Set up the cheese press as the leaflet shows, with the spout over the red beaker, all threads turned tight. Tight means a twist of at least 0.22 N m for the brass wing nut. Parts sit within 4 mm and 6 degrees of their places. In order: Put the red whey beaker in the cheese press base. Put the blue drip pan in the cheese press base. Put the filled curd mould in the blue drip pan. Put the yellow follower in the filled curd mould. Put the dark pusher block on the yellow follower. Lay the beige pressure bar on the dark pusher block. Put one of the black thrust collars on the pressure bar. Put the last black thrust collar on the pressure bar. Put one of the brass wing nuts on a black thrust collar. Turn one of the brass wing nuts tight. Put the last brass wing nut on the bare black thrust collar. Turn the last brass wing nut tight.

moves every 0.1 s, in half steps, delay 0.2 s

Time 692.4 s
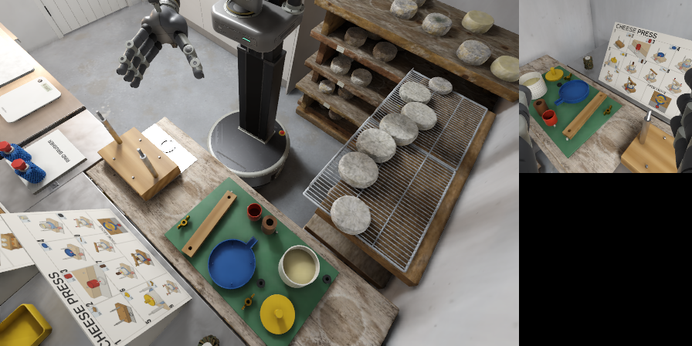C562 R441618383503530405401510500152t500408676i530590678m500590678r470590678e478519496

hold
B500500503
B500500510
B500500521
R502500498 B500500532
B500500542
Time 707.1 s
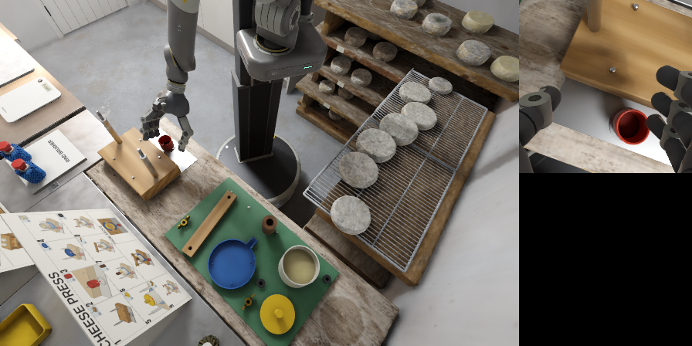C562 R426688379476581447407496536106t500436676i530565679m500566679r470565679e478542406

R561498435513464495500t500487500r500514499
R558498437513466497500i500508499m500508499r500507499
R557500434515466499500t500496499m500506499
R554500430515464499500t500497499
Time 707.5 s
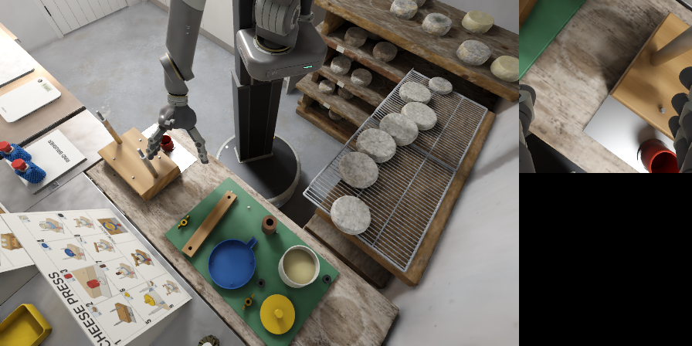C562 R441687363493588453400496507152t500411677i530588678m500586679r470589678e487537406

R551496404510456500500t500497499i500491504
R554498391512446502500i500482509
R548506408516446503500i500490505
R538502428514454503500i500498501
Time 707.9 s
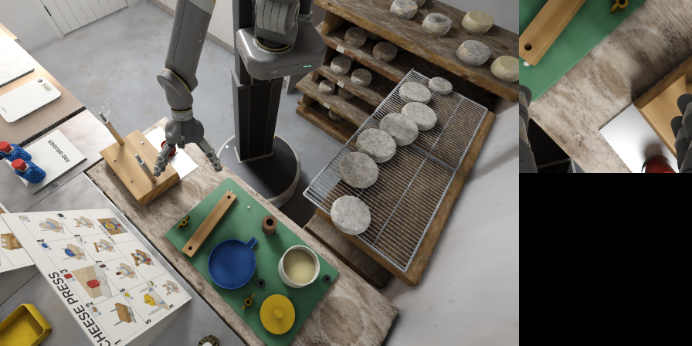C562 R451687350502592460401497490152t500408676i530594676m500591678r470591678e492537403

R533500433514460503500
R534504425513464505500
R537504422513464507500
R539502424513464507500i500501500
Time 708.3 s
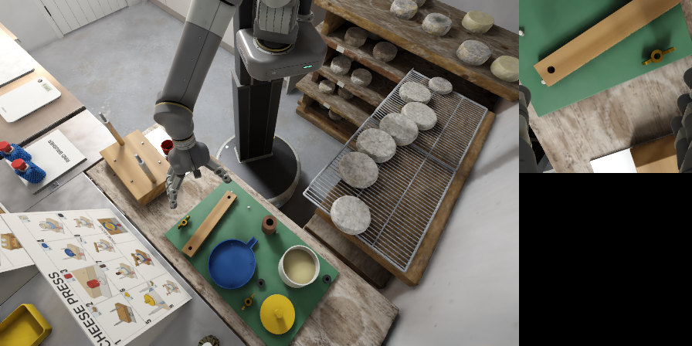C562 R461688331511596475411498455152t500407676i530590678m500591678r470591678e501546389

R541504423512464509500
R542506419510466508500
R542506417510466510500
R542506417510466510500
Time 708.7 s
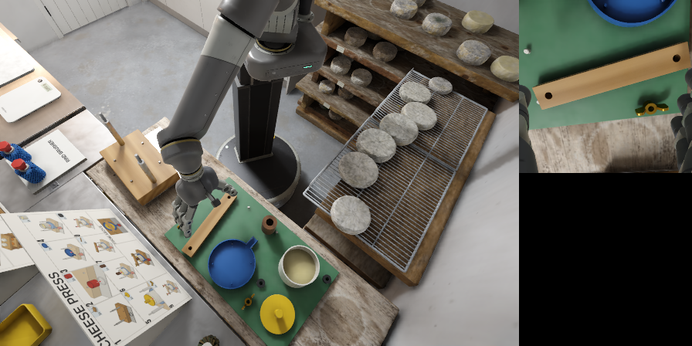C562 R468689316511598486424499435152t500407676i530591678m500591678r470591678e508553382

R545508411508466510500
R548510408508466512500
R546516410506468511500
R543522415504472509500
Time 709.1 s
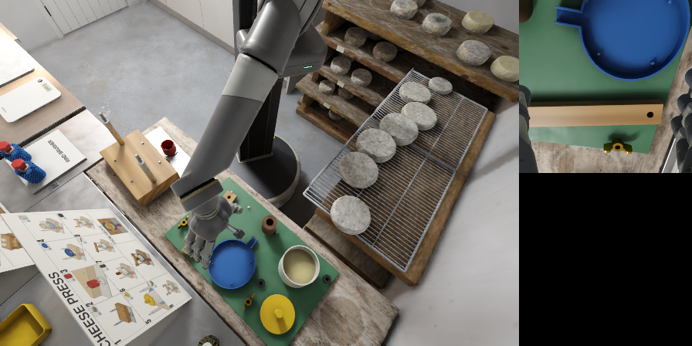C562 R478690297506600496444500417152t500407676i530591678m500591678r470591678e515565372

R529530441503484507500
R515532466499494504500
R505518487
R501504496
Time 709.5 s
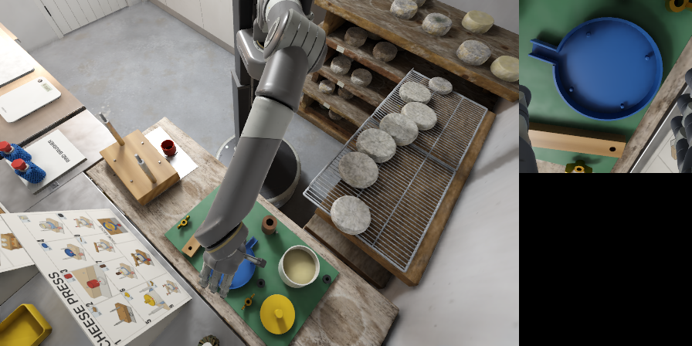C562 R486697281499600501458500409152t500407676i530591678m500591678r470591678e518584363

hold
hold
R500514500
R500528500
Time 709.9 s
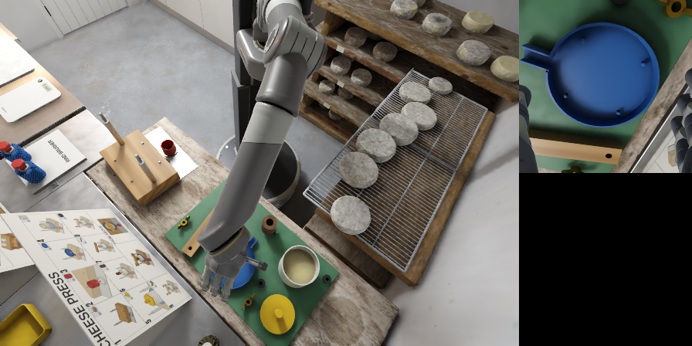C562 R486698281499600500458500409152t500407676i530591678m500591678r470591678e518585363

R500536500500500498500
R500534500e504526493
R500530500e505522495
R502522500t500504500i500496500m500495500r500495500e501514496
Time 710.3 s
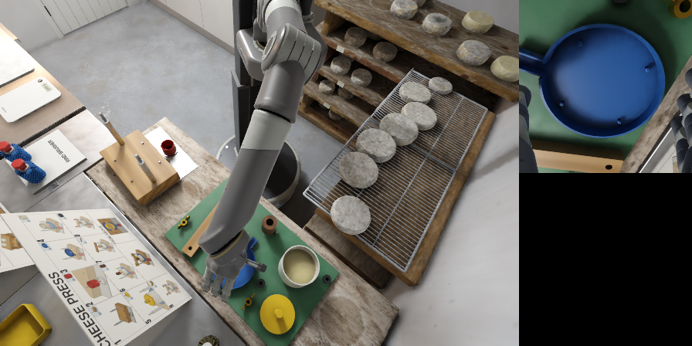C562 R486705281500600500458500409152t500407676i530591678m500591678r470591678e518589362

R500514500t500512500i500488500m500487500r500487500e498506500
R500506500t500512500m500488500r500488500
Rt500504500i500491499m500496500r500495500
Rt500494500i500497499m500501500r500497500
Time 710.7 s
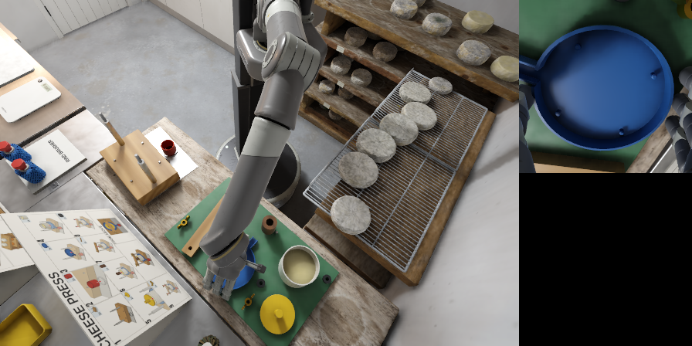C562 R486708280500600500458500409143t500415676i530582679m500581678r470581678e518592361

Rt500500501i500501500m500496501
Rt500509503i500499501m500493502r500495501
Rt500517504i500494502m500489502r500492502
R500496502t500517504i500492502m500489503r500492502
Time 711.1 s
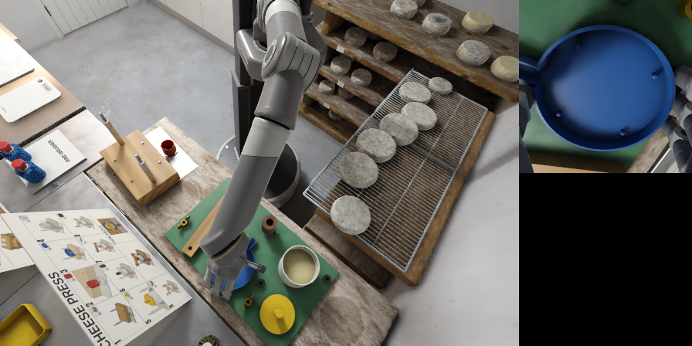C562 R486708280500600500458500409143t500414677i530578678m500581678r470576678e518592361

R496480507t500516503m500487502r500491501
R492462521i500494501
R480454547
R470458573
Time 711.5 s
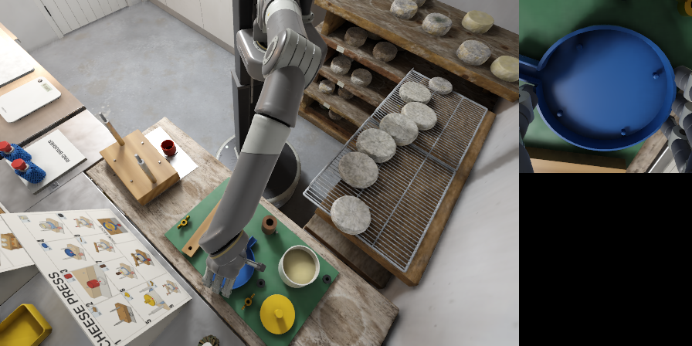C562 R486705282500600500458500409141t500416677i530575679m500580678r470575679e518590362

R463468588
R460476594
R457482597
R457486597502498500500
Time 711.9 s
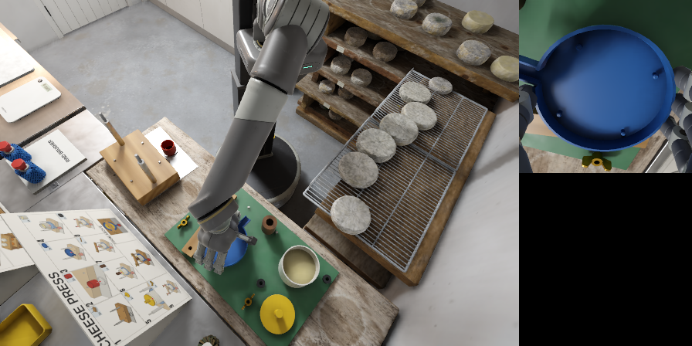C562 R478697301500600499458499409141t500416676i530575679m500580678r470574678e517569370

R457488597
R457488597
R457488597
R455490597e476462534
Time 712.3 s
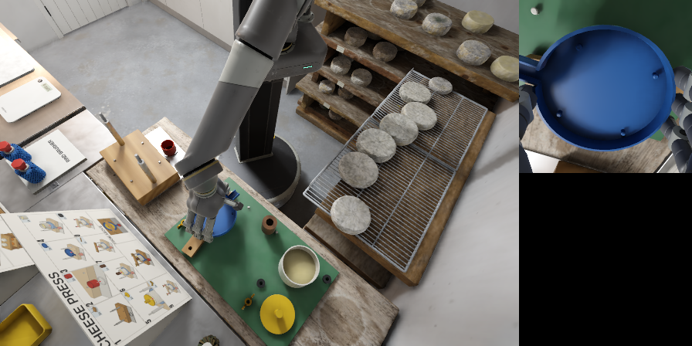C562 R469694319500600499459499409141t500416676i530575679m500580678r470574678e514559376

R455490597
R455492597
R453492594
R451492594502498500500
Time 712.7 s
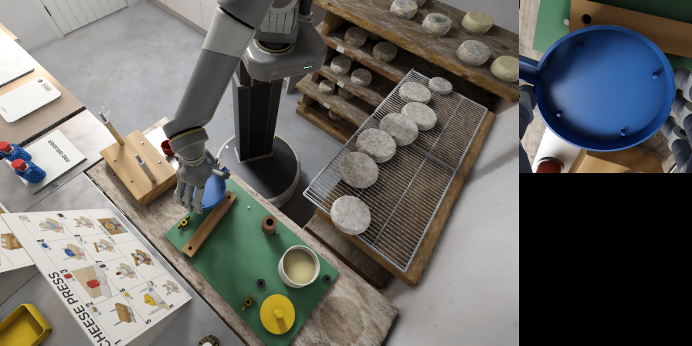C562 R458692343500600499459499409141t500416676i530575679m500580678r470574678e505547387

R448492591
R444492590
R437494587
R430494581
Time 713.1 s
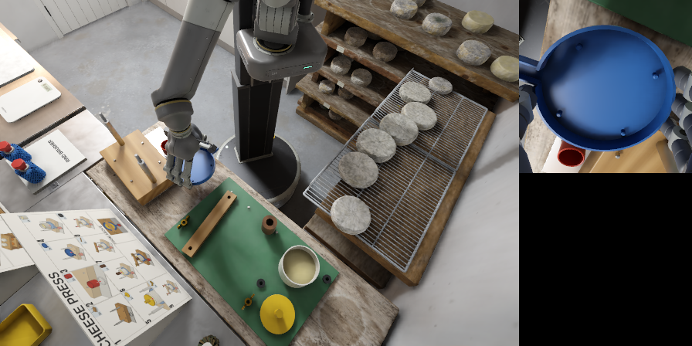C562 R448691361500600499460499408141t500416676i530575679m500580678r470574678e499543394

R423494572
R416492560
R405494541500500500500
R398494519e450528495
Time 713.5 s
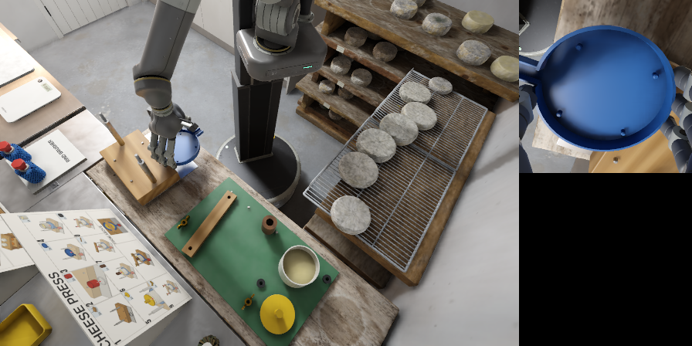C562 R432689378500600500460500408141t500416676i530575679m500580678r470574678e488540401

R398496491
R405498466
R419502450
R432508445
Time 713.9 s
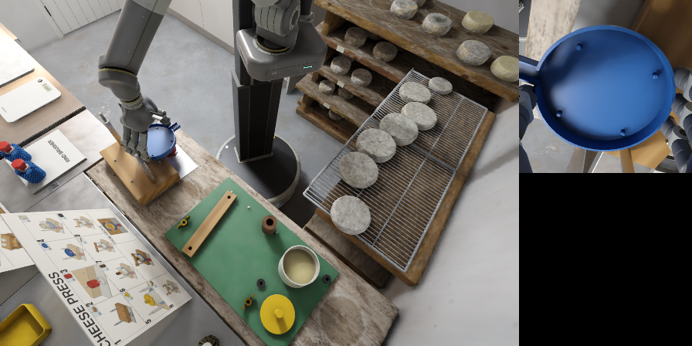C562 R408688379501600500461500408141t500416676i530575679m500580678r470574678e474549399

R455514454500498502500
R474518468
R491512486
hold
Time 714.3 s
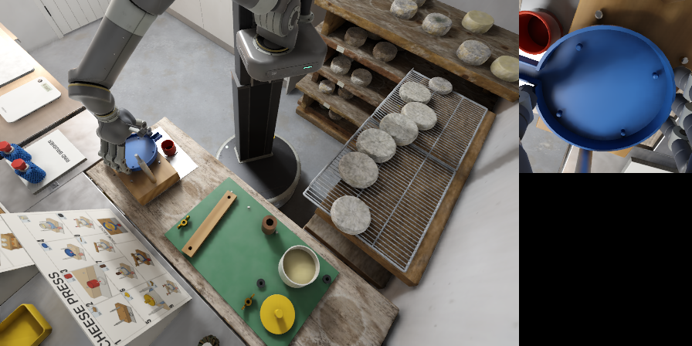C562 R397691369500600500461500408141t500416676i530575679m500580678r470574678e468558394

R500498500
hold
R500500498500502500500
R504502491500506500500
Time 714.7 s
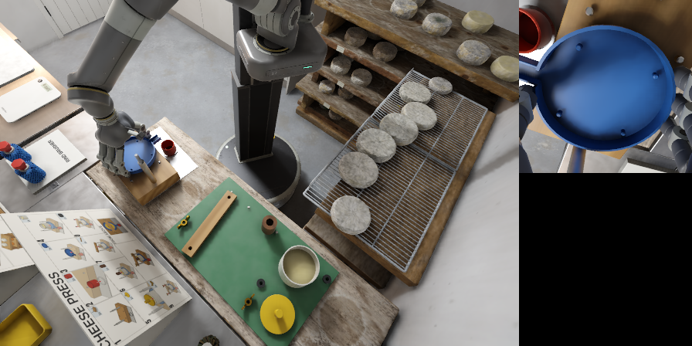C562 R396692369500600500461500408141t500416676i530575679m500580678r470574678e468559394

R508504483500510500500
R508508483500512500500
R507514487500510500500
R504516493
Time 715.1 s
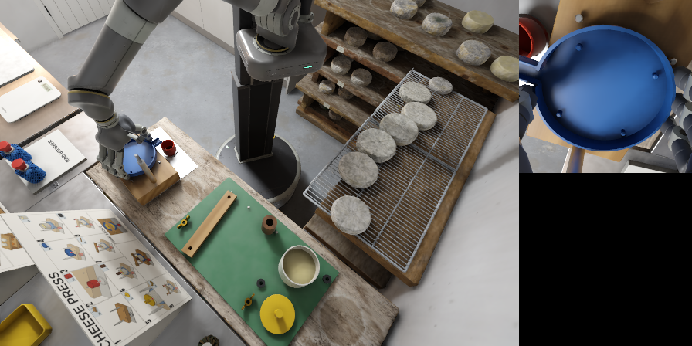C562 R397693366500600500455500411141t500416676i530575679m500580678r470574678e469560392

R500514498t500512503i500497501m500490502r500494501
R500510500t500504501i500499500m500497501r500498500
Rt500499500i500501500m500501500r500501500
Rt500498500i500502500m500502500r500502500
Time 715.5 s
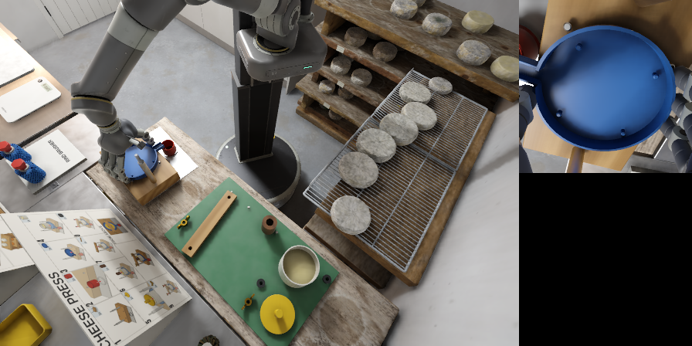C562 R398696365500600500453500412142t500416676i530576679m500581678r470575678e468562391

Rt500497500i500503500m500503500r500503500
Rt500496500i500504500m500504500r500504500
Rt500493499i500509500m500504501r500507501
Rt500496500i500510499m500504501
Rt500498500m500505500r500505500
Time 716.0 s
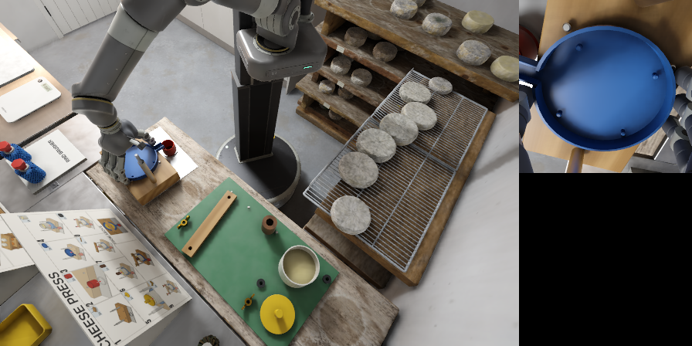C562 R398696365500600500453500412151t500411676i530580679m500585677r470580678e468562391

Ri500504500m500503500r500507500
R500498502i500502500
R500480502
R502460498t500505500i500496500m500495500r500496500
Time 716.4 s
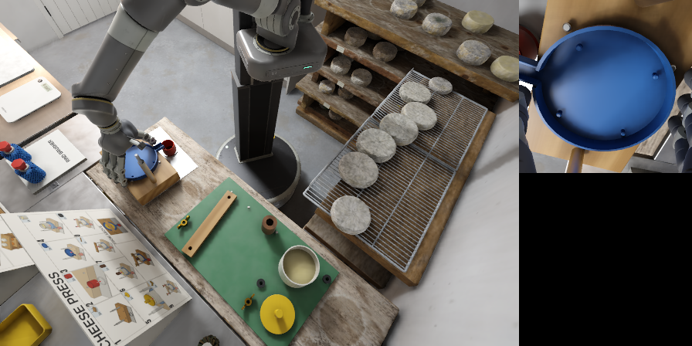C562 R398696365500600500453500412152t500407676i530591678m500591678r470591678e468562391

R511452488500502500500t500513500i500488500m500487500r500487500
R521454476498502498500t500512500i500489500m500488500r500489499
R542460456497504493500t500508500i500496500m500496500r500492499
R560466439498508491500t500500499i500497500m500498500
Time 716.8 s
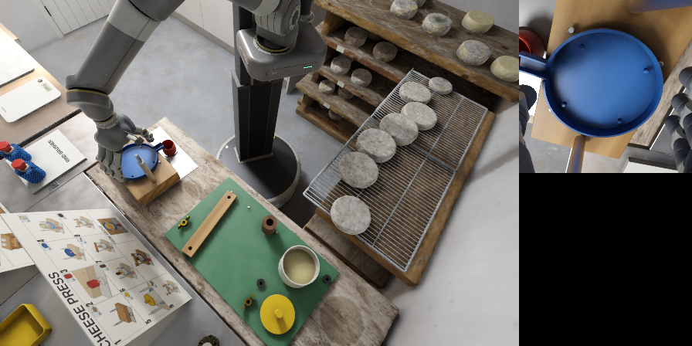C562 R400687362500600499453499412137t500418676i530580679m500579678r470579679e472557392

R571472433496510491500t500499500m500498500
R579478435494512491500t500501500
R584484440494512491500i500500499m500499500r500499500
R588486443492512488500t500507502i500497501m500497501r500496501
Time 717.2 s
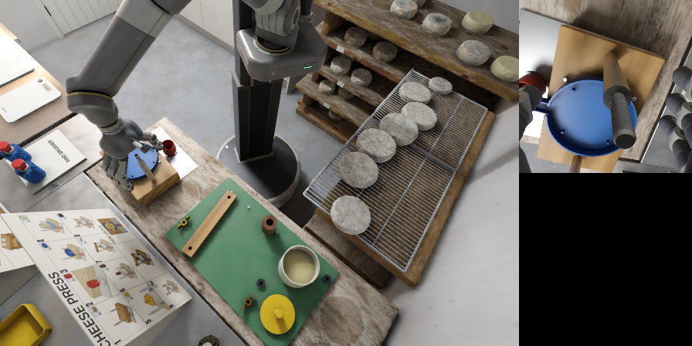C562 R413681350506600496447500415135t500419676i530577679m500577678r470576678e478554391

R591490446492512488500t500502500i500500499m500499500r500499500e538486496
R593492448492512488500t500500499m500501500r500501500e540486496
R594494451490512488500t500498499i500501499
R594496452490512488500
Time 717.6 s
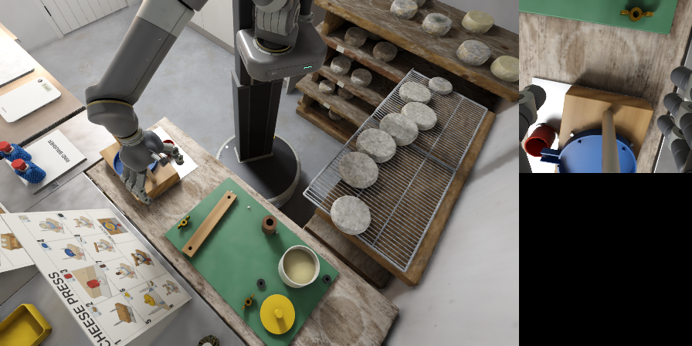C562 R435678336514598489438500421129t500423676i530576678m500575679r470575678e489549390

R593496454490514488500
R594496452490514490500
R594496451488514489500
R594496452488514489500
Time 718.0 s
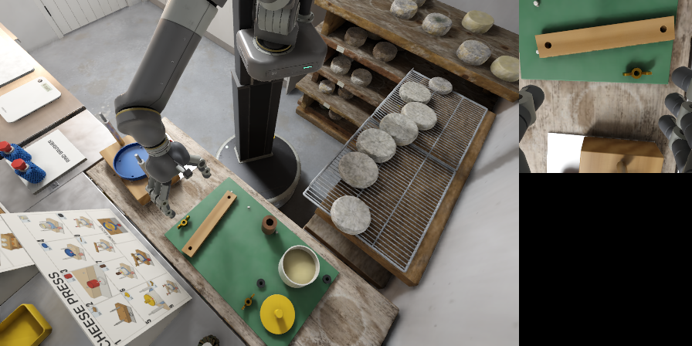C562 R456677325520596480430500428132t500421676i530576678m500577679r470576678e496546391

R594498452490512490500
R594498451488512489500
R596498453488514489500
R593498454488514491500
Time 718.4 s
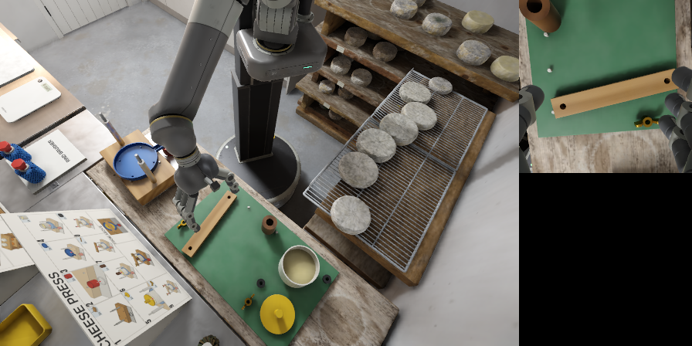C562 R478677314525592470423500436132t500421676i530576678m500577679r470576678e503544392

R596500453488512491500
R594500451490512492500
R594500452490512492500
R596502453487512493500
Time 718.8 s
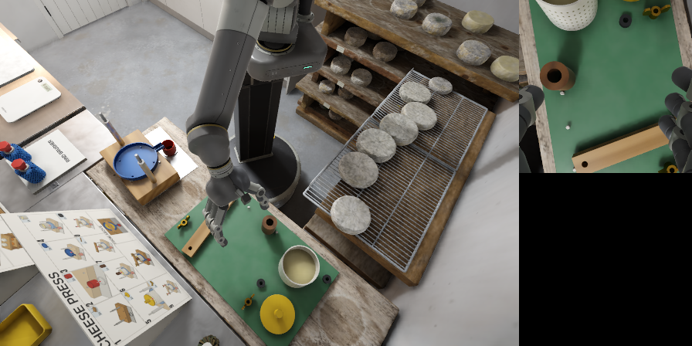C562 R498676303527587460417500444132t500421676i530576678m500577679r470576678e509543391

R594504452489512494500
R594504452489510494500e533510487
R590510452489510496500e530516482
R579518455491508496500
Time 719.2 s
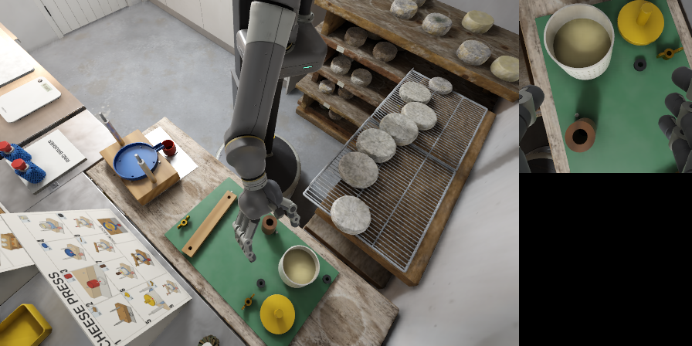C562 R517677294528583452413500451132t500421676i530576678m500577679r470576678e513544390

R554522467
R531524478498502500500
R513516488498502500500
hold
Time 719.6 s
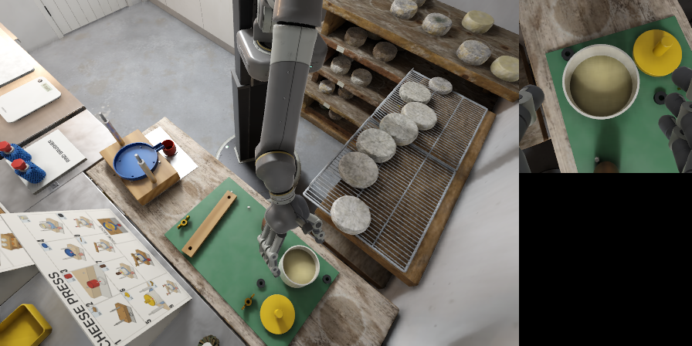C562 R532682285527580447411500455132t500421676i530576678m500577679r470576678e520550384

hold
hold
R503516495
R506532489
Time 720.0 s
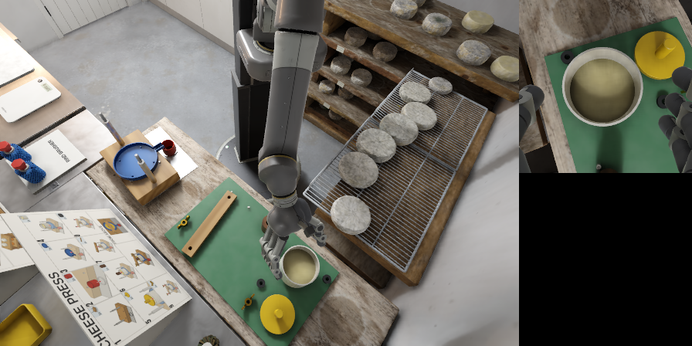C562 R533682285527580446411500455132t500421676i530576678m500577679r470576678e520550384

R507544485
R508544483
R507540487
R506534489t500505500i500495501m500497500r500497500
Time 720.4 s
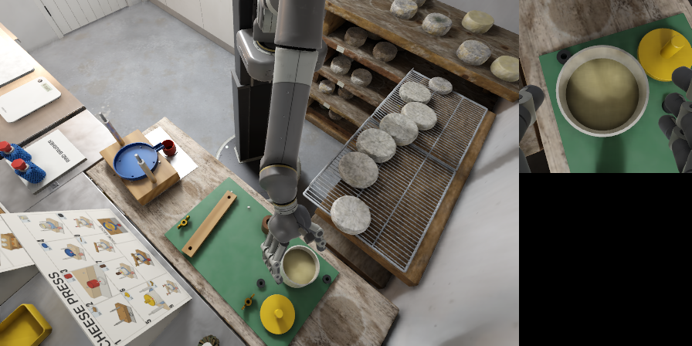C562 R534691282527580446411500455132t500421676i530576678m500577679r470576678e520557378

R504530491t500513500i500487501m500489500r500489500
R504524491i500487500r500489500
R503514495i500489500m500489500r500489500
R500506498t500498500i500489500m500489500r500489500
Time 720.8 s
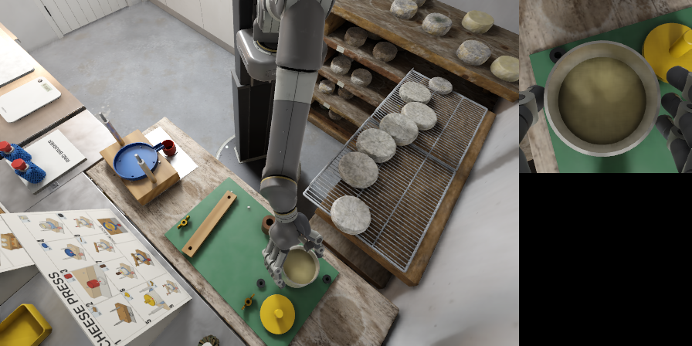C562 R535698279527580446411500455114t500431676i530566678m500568678r470567678e521562374

Rt500492500i500495500m500489500r500490500
Ri500496500m500501500r500496500
Rt500501500i500500499m500501500r500501500
Rt500513501i500496500m500497500r500498500
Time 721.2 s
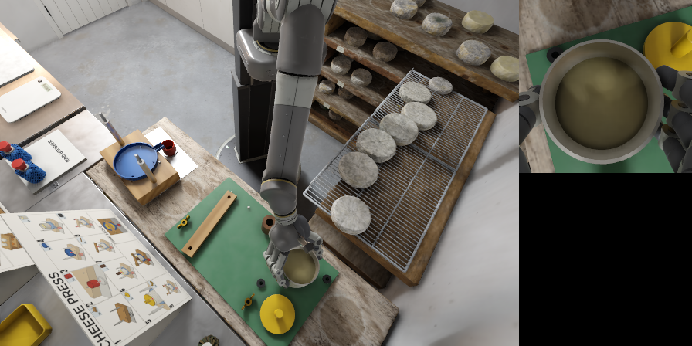C562 R535699279527580446411500455109t500427676i530558678m500560678r470557678e521563374

Rt500524501i500490500m500489500r500491500
Rt500527499i500487499m500486499r500487499
R496488501m500485499
R491468506t500525499i500486499m500483499r500486499
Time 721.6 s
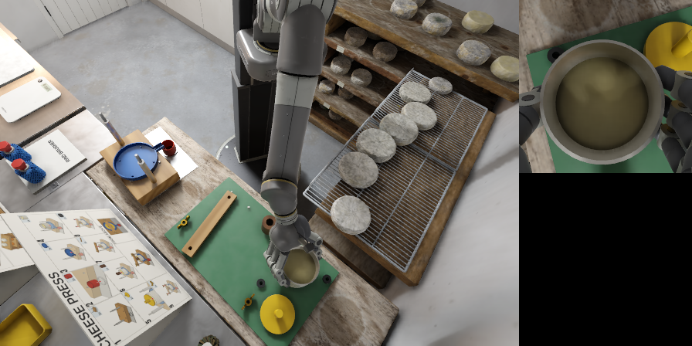C562 R536699279527580446411500455104t500433677i530555678m500560678r470556678e522563374

R478444516500504500500
R459426530500510500500
R442424543500516500500
R430434551500518500500
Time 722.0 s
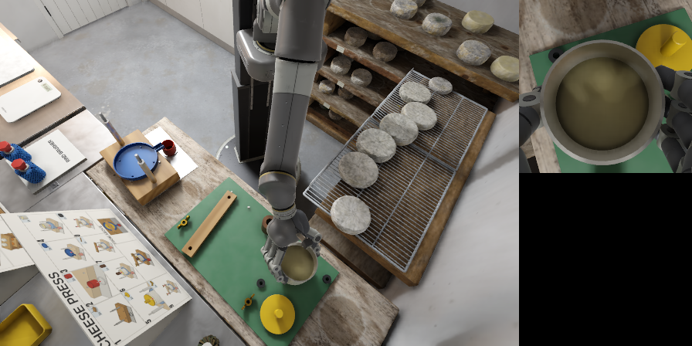C562 R532691281525580446410500457103t500433676i530555678m500560678r470555678e520558377

R424448558500518500500
R421458563500520500500
R420466567500522498500
R422472569500524498500
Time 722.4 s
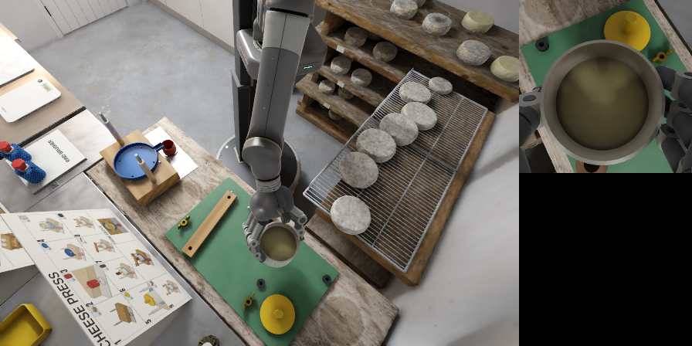C562 R516678293517580442404499470103t500433676i530555678m500560678r470555678e518545389

R421478571500524500500
R421482571502524500500
R423486574502524500500
R421488573500526500500e491478535
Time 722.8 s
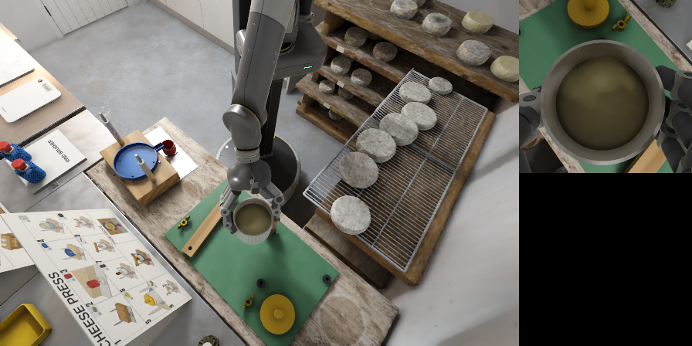C562 R499672308508580440401500488103t500433676i530555678m500560678r470555678e516536399

R421490573500526500500e489480532
R420490571502526502500e487486530
R421490571500526500500e488486528
R421492571500526500500e486488526
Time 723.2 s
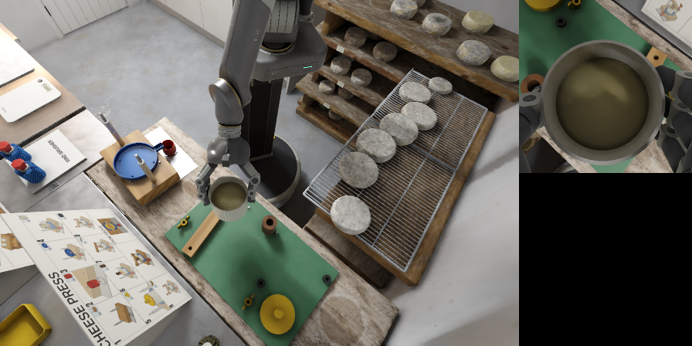C562 R481670324496580440400500507103t500433676i530555678m500560678r470555678e514531407

R420492571500526500500e485490523
R420492571502526500500e485490523
R420492571502526500500e483492521
R421492571500526500500e482494519
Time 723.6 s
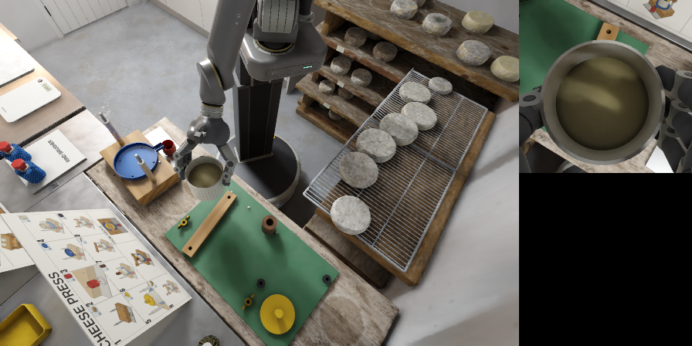C562 R461669341483580442404501529103t500433676i530555678m500560678r470555678e510528414

R420492569500526502500e482496519
R418494568502526502500e478498516
R415494564502524500500e474500509
R412494559500524500500e471504502
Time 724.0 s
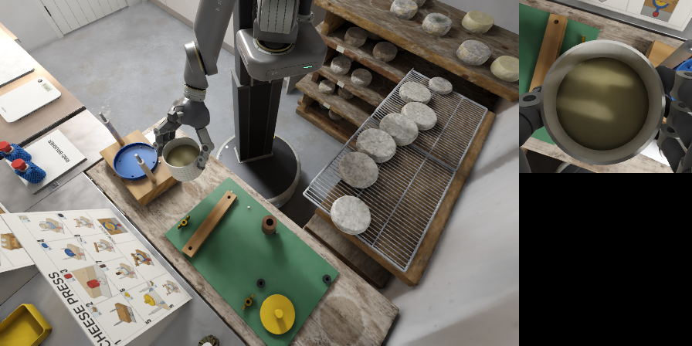C562 R445668355473580446411500545103t500433676i530555678m500560678r470555678e507527416

R406494548500524500500e468508497
R402494537500522500500e463514490
R397496521500520502500e459518481
R396500507502520502500e456526476
